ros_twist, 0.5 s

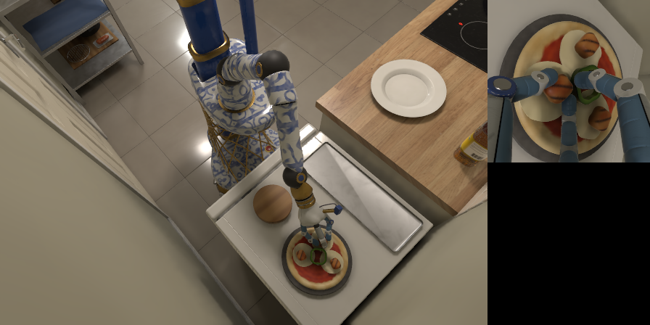R 754 -35 56, 74 -1 -68, 18 -96 21, 24, tips 0 -22 146, 13 8 144, -19 12 146. Base. Camera 869 -254 1135, -42 11 -90, 47 88 -11

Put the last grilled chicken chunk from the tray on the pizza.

twist: {linear: {x: 0.008, y: -0.003, z: 0.042}, angular: {x: 0.00, y: 0.00, z: 0.00}}
gripper: {position: 0.030}
thumb: {thumb_x: 0.000, thumb_y: -0.014, thumb_z: 0.002}
index: {index_x: 0.006, index_y: 0.004, index_z: 0.000}
middle: {middle_x: -0.012, middle_y: 0.013, middle_z: 0.003}
cmd_vel: {linear: {x: 0.000, y: 0.000}, angular: {z: 0.000}}
